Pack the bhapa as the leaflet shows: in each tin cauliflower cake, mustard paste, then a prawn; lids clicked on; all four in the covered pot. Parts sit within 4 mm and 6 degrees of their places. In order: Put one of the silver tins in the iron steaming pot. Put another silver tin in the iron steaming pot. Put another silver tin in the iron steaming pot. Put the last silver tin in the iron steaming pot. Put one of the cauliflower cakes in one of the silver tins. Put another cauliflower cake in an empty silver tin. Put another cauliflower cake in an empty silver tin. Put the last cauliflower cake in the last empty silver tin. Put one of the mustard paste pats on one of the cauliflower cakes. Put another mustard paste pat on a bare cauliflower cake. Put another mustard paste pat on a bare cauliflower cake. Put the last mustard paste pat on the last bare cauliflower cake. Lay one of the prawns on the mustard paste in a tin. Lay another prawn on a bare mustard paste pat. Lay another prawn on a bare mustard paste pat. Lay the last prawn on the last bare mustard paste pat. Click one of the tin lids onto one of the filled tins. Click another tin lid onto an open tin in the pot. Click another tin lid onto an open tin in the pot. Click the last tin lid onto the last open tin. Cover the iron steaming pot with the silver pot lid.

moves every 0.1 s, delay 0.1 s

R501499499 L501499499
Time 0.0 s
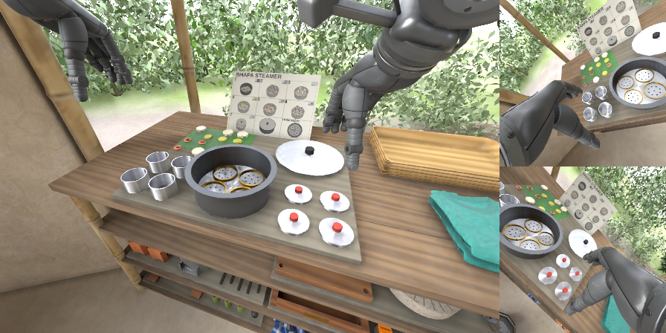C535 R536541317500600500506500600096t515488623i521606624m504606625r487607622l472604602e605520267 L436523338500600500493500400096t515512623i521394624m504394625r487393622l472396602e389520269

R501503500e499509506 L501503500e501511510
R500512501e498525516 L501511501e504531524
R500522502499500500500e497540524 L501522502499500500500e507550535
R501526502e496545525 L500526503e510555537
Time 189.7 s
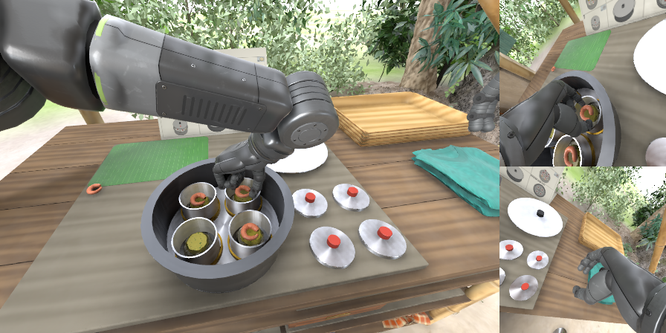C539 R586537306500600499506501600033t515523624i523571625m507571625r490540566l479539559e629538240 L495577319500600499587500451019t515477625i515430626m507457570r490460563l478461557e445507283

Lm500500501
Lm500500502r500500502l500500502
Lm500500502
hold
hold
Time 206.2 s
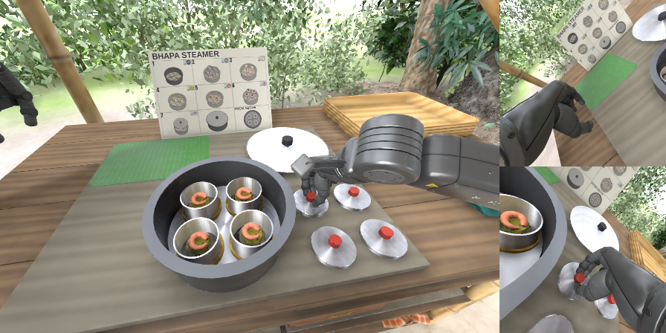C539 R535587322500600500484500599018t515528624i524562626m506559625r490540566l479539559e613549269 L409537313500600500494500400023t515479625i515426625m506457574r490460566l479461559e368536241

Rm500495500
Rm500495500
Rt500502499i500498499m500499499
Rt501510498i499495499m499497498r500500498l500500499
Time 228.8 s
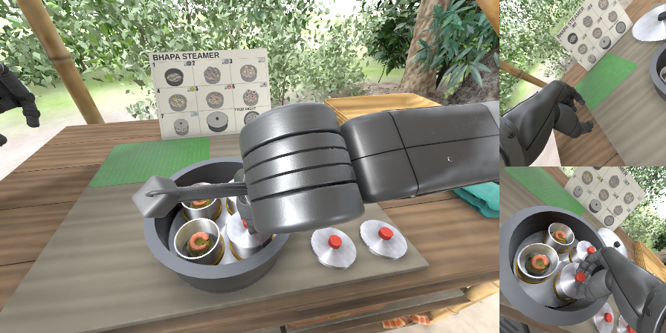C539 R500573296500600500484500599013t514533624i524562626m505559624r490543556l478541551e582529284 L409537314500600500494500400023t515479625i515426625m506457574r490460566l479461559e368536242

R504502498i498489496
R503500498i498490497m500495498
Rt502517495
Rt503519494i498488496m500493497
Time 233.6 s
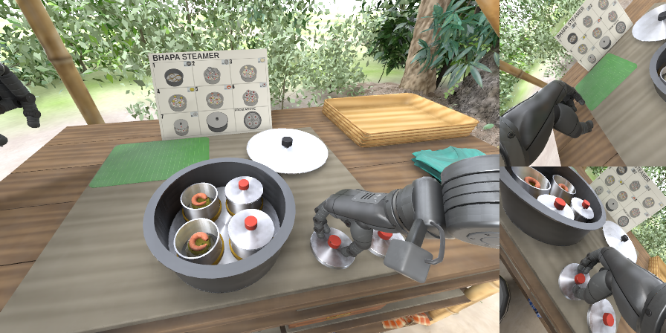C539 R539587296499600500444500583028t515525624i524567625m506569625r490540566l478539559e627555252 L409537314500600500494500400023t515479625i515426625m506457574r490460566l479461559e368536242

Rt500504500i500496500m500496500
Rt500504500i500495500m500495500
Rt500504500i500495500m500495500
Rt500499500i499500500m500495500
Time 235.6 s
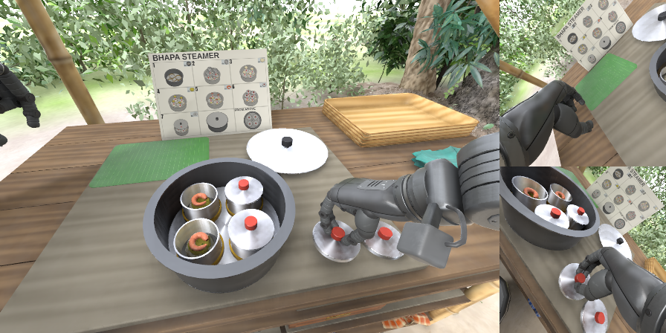C539 R539579296499600500444500583014t515531624i524561625m506560625r491541557l479541552e626551253 L409537314500600500493500400023t515479625i515426625m506457574r490460566l479461559e368536242

R496456501
R484464504
R469474508r500502500
R456486513500500499500
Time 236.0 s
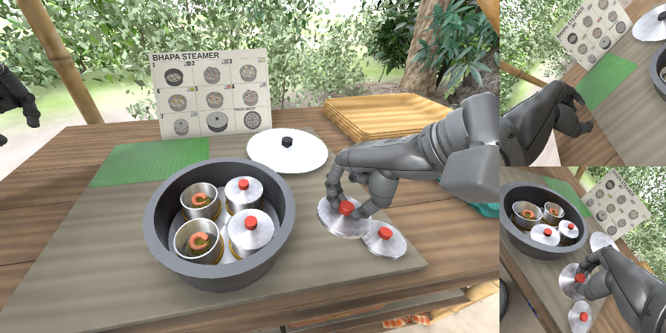C539 R536562296499600500444499583014t515531624i524561625m506560625r490541556l478542551e622543258 L409537314500600500494500400023t515479625i515426625m506457574r490460566l479461559e368536242

R449494515
R447499515e457484535
R447499515t503517495i498490497m500493497e454485531
R448499516t503519494i498489496m500492497e453486527
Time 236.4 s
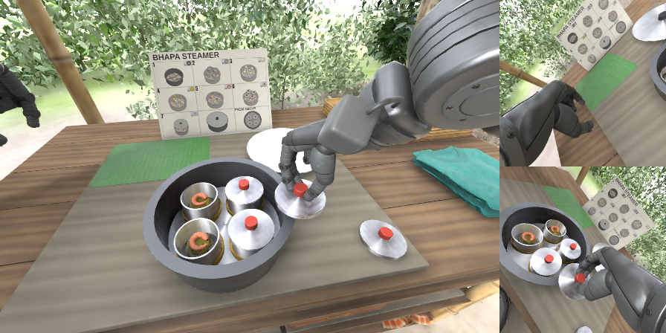C539 R517558302500600499444501583014t515531624i524561625m506560625r490543556l478542551e606535273 L409537314500600500494500400023t515479625i515426625m506457574r490460566l479461559e368536241

R447498515t503521493i498487496m499491496
R447500515i498487495r500500499
R447499516
R449499516m500492496
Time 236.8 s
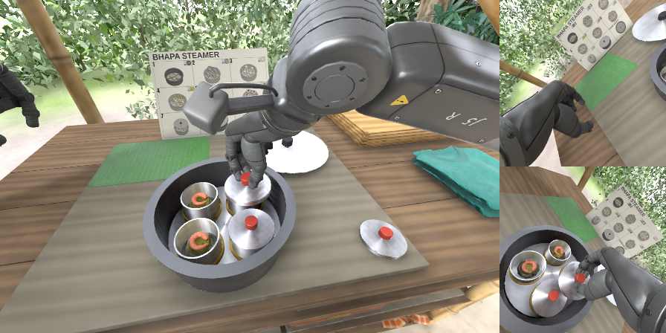C539 R496558309501600499444501583014t515531624i524560626m506559625r490543556l478542551e586530283 L409537314500600500494500400023t515479625i515426625m506457574r490460566l479461559e368536241

R452499515
R463503511
R476506507
R489505503
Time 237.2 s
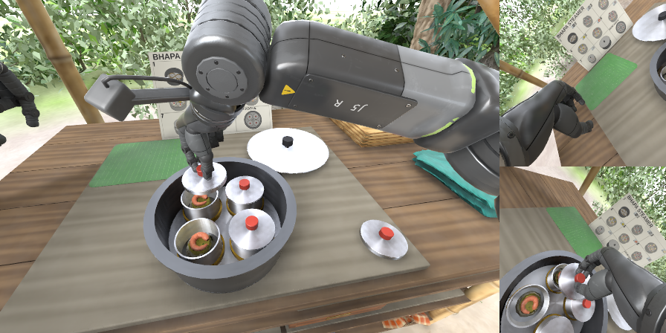C539 R477559315501600499444501583013t515531624i524560625m506559625r490543556l478542551e568529287 L409537314500600500494500400023t515479625i515426625m506457574r490460566l479461559e369536241

Rt502515495i497491497m500496498
hold
hold
hold
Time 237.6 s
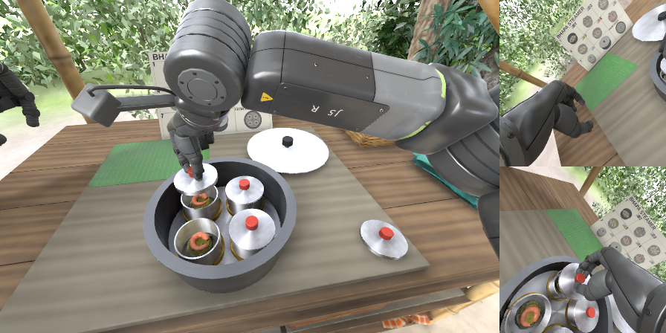C539 R473560316500600500444500583014t515531624i523561626m506559625r490543556l478542551e565529288 L409537314500600500493500400023t515479625i515426625m506457574r490460566l479461559e368536241

R500510499
R500520499
R500525499
R501521499
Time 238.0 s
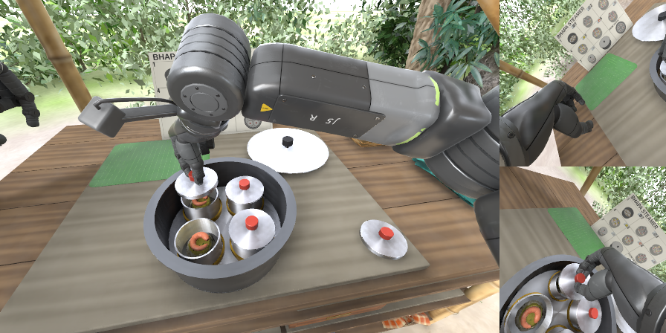C539 R473565316500600500444500583014t515531624i523561626m506559625r490543556l478542551e565531289 L409537314500600500494500400023t515479625i515426625m506457574r490460566l479461559e369536241

R501517498
R501513498
R501512499
R501513499
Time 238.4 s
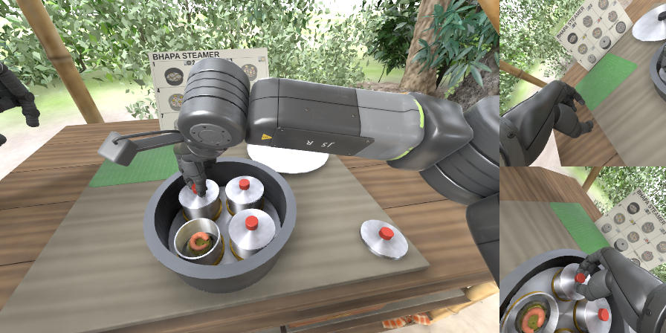C539 R473573316500600500444500583014t515531624i523561626m506559625r490543556l478542551e566535290 L409537314500600500494500400023t515479625i515426625m506457574r490460566l479461559e368536241

R501516499t502516495
R501519499t503518494i499489496m500495498
R501519499t502520493m500492497
Rt502521493
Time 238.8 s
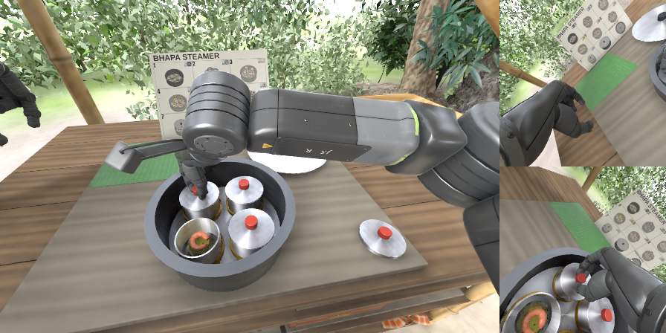C539 R473574317499600501444498583014t515531624i524560625m506559624r490543556l478542551e566537291 L409537314500600500494500400023t515479625i515426625m506457574r490460566l479461559e368537242

hold
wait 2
R501510499
R501502500
R501497500
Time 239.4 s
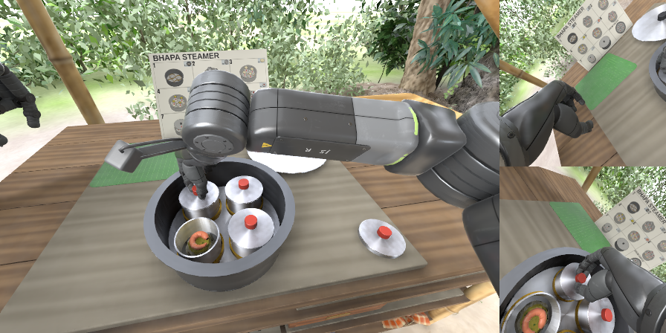C539 R473574317499600501444499583014t515531623i524560625m506559624r490543556l478542551e566536291 L409537314500600500494500400023t515479625i515426625m506457574r490460566l479461559e368537242

R502494501
R502494500
Rt501518494i498491497m499494497
Rt501515496i498492498m499494498
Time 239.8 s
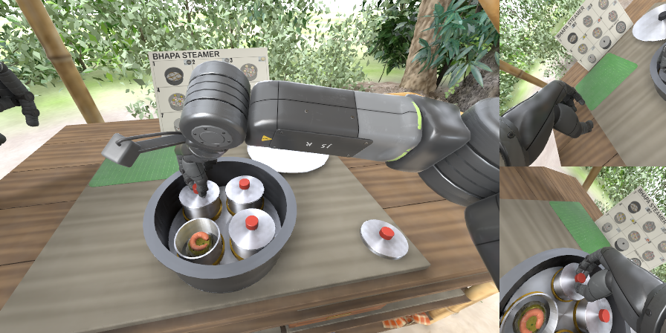C539 R473572316500600500444500583014t515531624i524560625m507559625r490543556l478542551e566535290 L409537314500600500494500400023t515479625i515426625m506457574r490460566l479461559e369536241

R501498499
hold
Rm500494497
hold
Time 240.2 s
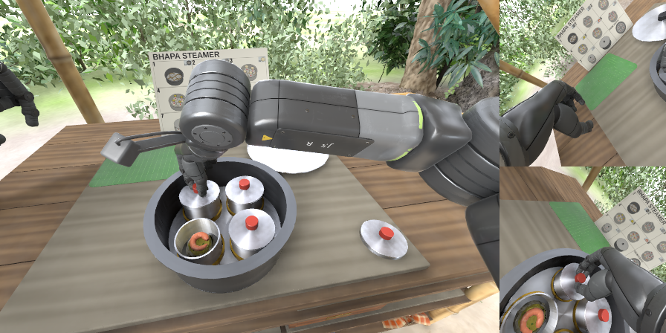C539 R473572316500600500444500583014t515531624i524561626m506559625r490543556l478542551e566535290 L409537314500600500494500400023t515479625i515426625m506457574r490460566l479461559e369536241

hold
R501499498
R500499497
R500501497
R501502497
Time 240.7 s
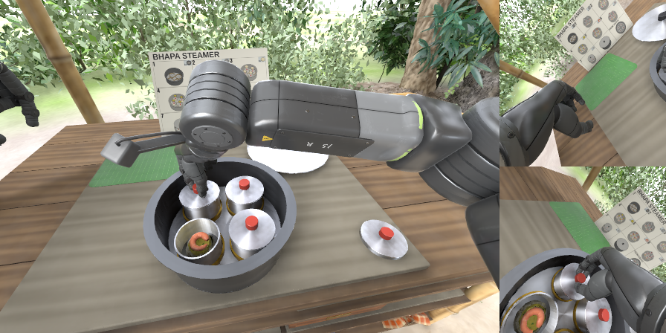C539 R473572316500600500444500583014t515531624i524561626m506559625r490543556l478542551e566535290 L409537314500600500494500400023t515479625i515426625m506457574r490460566l479461559e368536241

R501502498
R501502499
hold
hold
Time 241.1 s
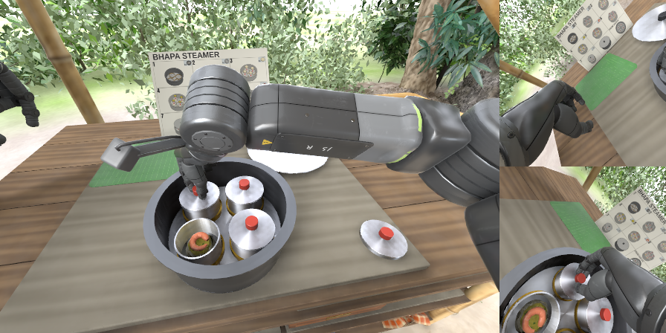C539 R473573316500600500444500583014t515531624i524560626m506559625r490543556l478542551e566536290 L409537314500600500494500400023t515479625i515426625m506457574r490460566l479461559e368536241

Rt501512497i499493498m500495498
Rt500504499i500498499m500498499
Rt500499500i500501500m500501500
Rt500499500i500502500m500502500
Rt500499500i500502500m500502500
Rt500498500i500503500m500503500
Rt500495500i500508500m500506500r500499501l500499501
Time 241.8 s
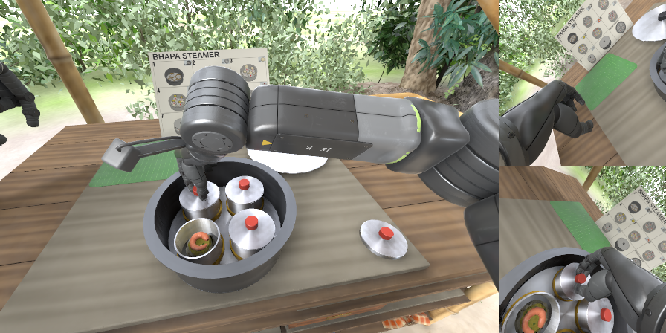C539 R473573316500600500444500583018t515528624i524562625m506561624r490543556l478542551e566536290 L409537314500600500494500400023t515479625i515426625m506457574r490460566l479461559e368536241

Rt500491500i500511500m500508501r500499502
Rt500491500i499511500m500507501r500498506l500499504
Rt501493500i499508500r500499504l501499504
R501497499t501495500l501499506
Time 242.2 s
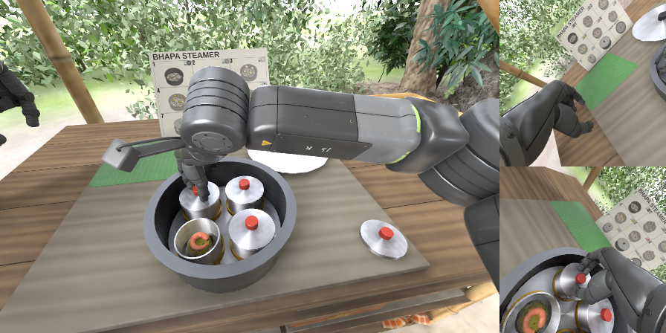C539 R473573316500600500444500583036t515521624i523573625m506569625r490541560l478540553e566536290 L409537314500600500494500400023t515479625i515426625m506457574r490460566l479461559e368536241

R502485499t501498500i500502500r500498503
R506472499t500501500r500499505l500499504
R521469495t500511499i500496500m500496499r500500503l500500501
R538477492t499503500i501499500m501500500r500501502l500500501
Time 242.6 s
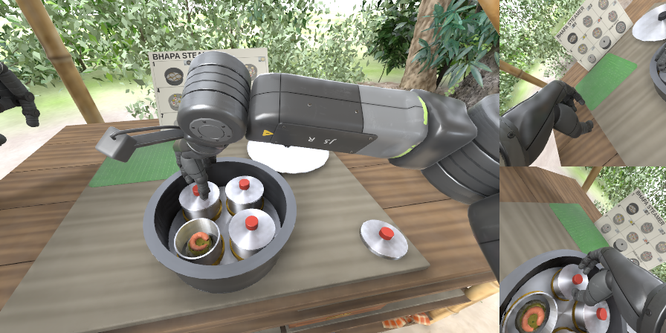C539 R474568315500600500444500583040t516518624i523575625m506571625r490539564l479539559e566533289 L409537314500600500494500400023t515479625i515426625m506457574r490460566l479461559e369536241

R553487490t500501500m501500500
R558494490t500508499i500496499m500497499r500500499l501500499
R560499489t500500501i500498500m500501500r500500501l501500500
R559499489t500503500i500498500m499500500r500500501
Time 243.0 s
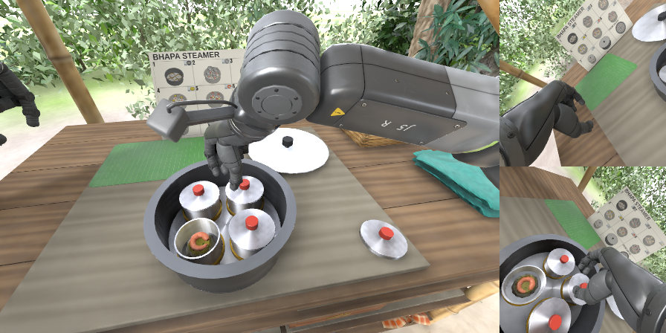C539 R492562312500600500444500583031t515524624i524573625m507569625r490540565l479539559e583532285 L409537314500600500493500400023t515479625i515426625m506457574r490460566l479461559e368536241

R559499489t500496501m500503501l500500501
R559499489t500497500
R560500488e547512466
R559500488e547513461
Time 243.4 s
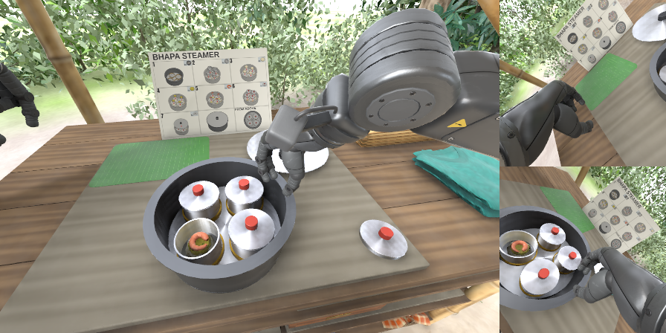C539 R518562308500600501444499583032t515523624i524571625m506570625r490540566l479539560e609539271 L409537314500600500494500400023t515479625i515426625m506457574r490460566l479461559e368536241

R559503489e544516458
R558508490e540517455
R557514490
R556518490
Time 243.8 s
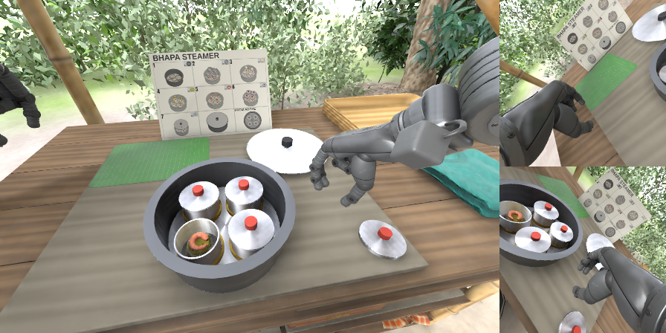C539 R538564304500600501444499583033t515523624i524571625m506571625r490540566l479539560e622544258 L409537314500600500494500400023t515479625i515426625m506457574r490460566l479461559e368537242

R554520489
R550521490
R536522492
R520521496
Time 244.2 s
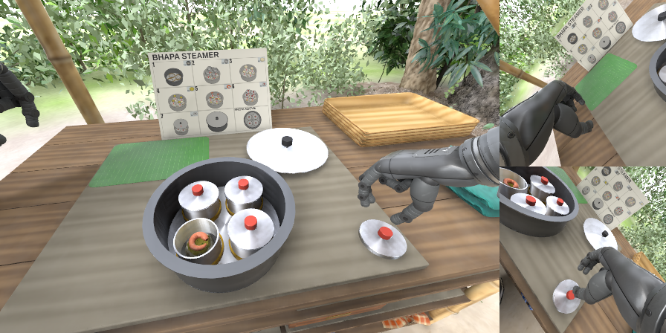C539 R559572301500600500444500583033t515523624i524571625m506571625r490540566l479539560e633552238 L409537314500600500494500400023t515479625i515426625m506457574r490460566l479461559e368536242

R507513498
R502505500
hold
hold
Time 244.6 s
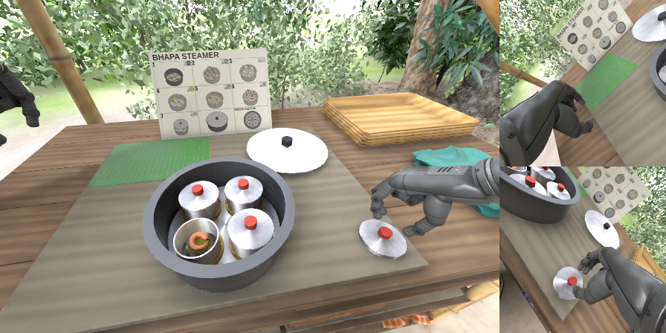C539 R565578300500600500444500583033t515523624i524571625m506571625r490540566l479539560e635554231 L409537314500600500494500400023t515479625i515426625m506457574r490460566l479461559e368536242

hold
R500510499
R500520499
R500523499
R500517499
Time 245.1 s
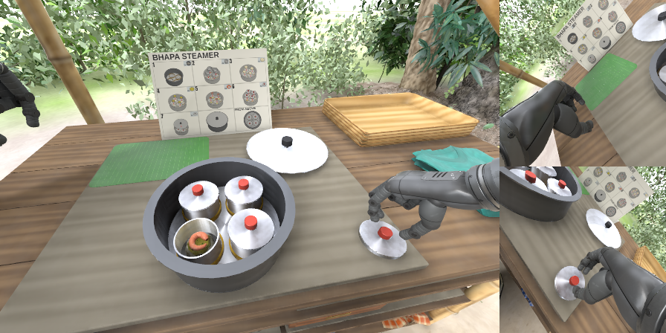C539 R565582300500600500444500583033t515523624i524571625m506571625r490540566l479539560e635555230 L409537314500600500494500400023t515479625i515426625m506457574r490460566l479461559e368536242

R500509499
R500503499500499500500
hold
hold
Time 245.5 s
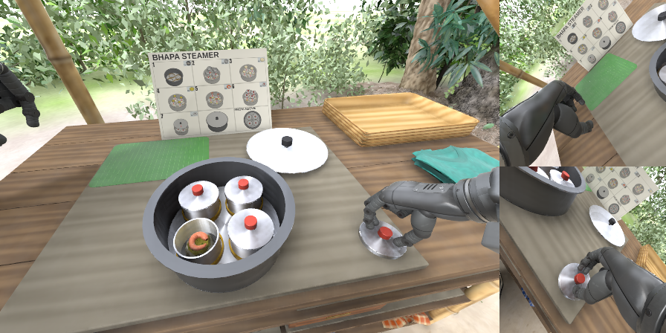C539 R564587300500600500444500583033t515523624i524571625m506571625r490540566l479539560e635557229 L409537314500600500494500400023t515479625i515426625m506457574r490460566l479461559e368536242

Rt500503500i500498500m500497500
Rt500505500i500496500m500495500
Rt500505500m500494500
Rt500505500i500496500m500494500
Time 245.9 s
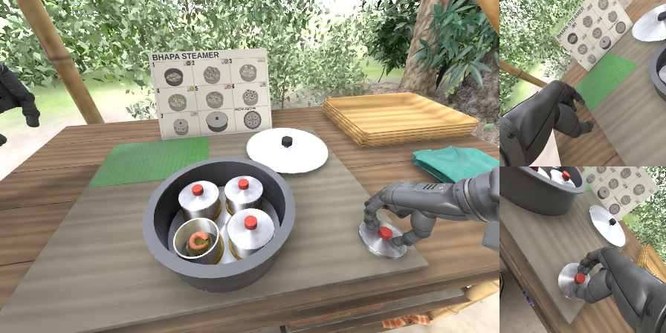C539 R564587300500600500443500582027t515526624i524568625m506567626r490540566l479539560e635557229 L409537314500600500494500400023t515479625i515426625m506457574r490460566l479461559e368536242

Rt500504500i500496500m500494500
Rt500504500i500496500m500494500
Rt500504500i500496501m500494500
Rt500499500i500496500m500499499
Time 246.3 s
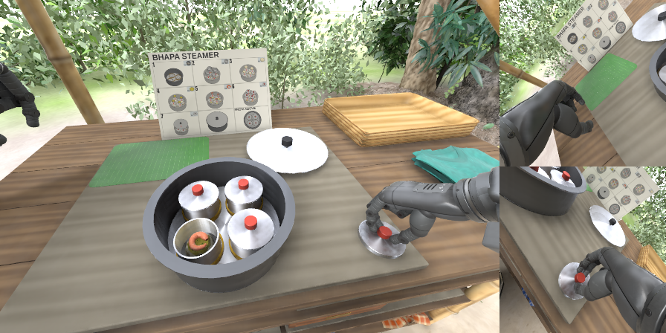C539 R564587300500600500443500582017t515530625i524564625m506561626r490540566l479539560e635557229 L409537314500600500494500400023t515479625i515426625m506457574r490460566l479461559e368536242

Ri500495500m500500499
Rt500507498i499498499m500495498
Rt501517495i499495498m499491497r500500497l500500498
Rt502519495i499494498m499491497
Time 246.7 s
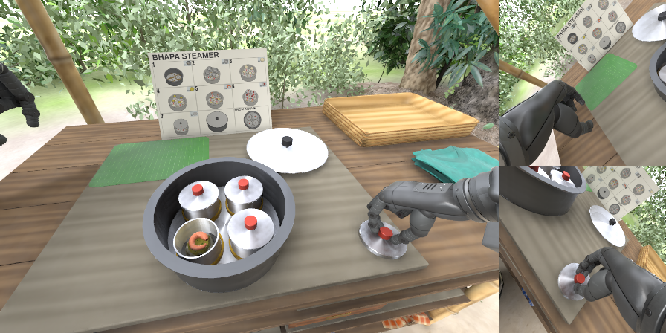C539 R564587300500600500443500582016t515529624i524561626m507559625r490540566l479539560e635557229 L409537314500600500494500400023t515479625i515426625m506457574r490460566l479461559e368536242

Rr500500497l501500497
Ri499493498r500500497
Rt501516495r500500497l501501498
Rr500500497l500500498
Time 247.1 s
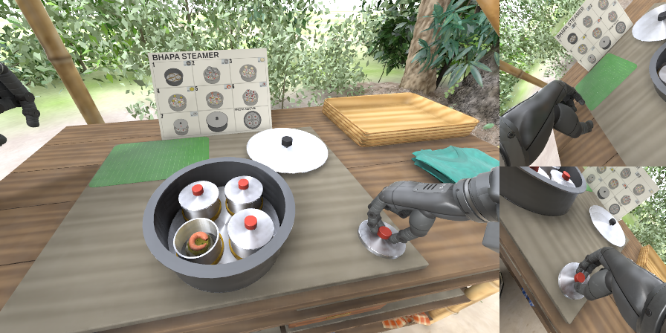C539 R564587300500600500443500582014t516531624i524562626m506558626r490540562l479539557e635557229 L409537314500600500494500400023t515479625i515426625m506457574r490460566l479461559e368536242

hold
Rr500500497l500500498
R500491499
R500478499500499500500r499501498l500501498
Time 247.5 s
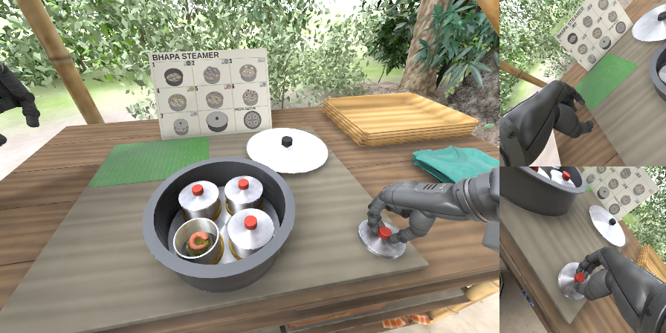C539 R564587300500600500443500582014t515532624i524562626m506558626r491540559l479540554e635557229 L409537314500600500494500400023t515479625i515426625m506457574r490460566l479461559e368536242

R495466499500497500500
R485460498500494500500e494486521
R472461497500491500500i498492497m500492496r500501499l500501499
R459465496500488500500
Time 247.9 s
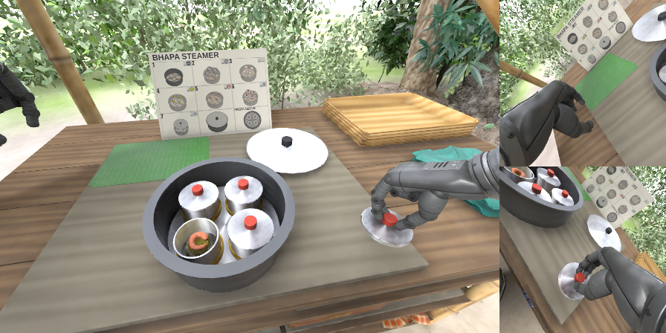C539 R561574299500600500439500579014t515532624i524562626m506558626r490541557l478541552e634554234 L409537314500600500494500400023t515479625i515426625m506457574r490460566l479461559e368536242

R451470495500486500500
R448471495500486500500r500502499l500501499
R447475495500486500500
R446482494500486501500e468482542
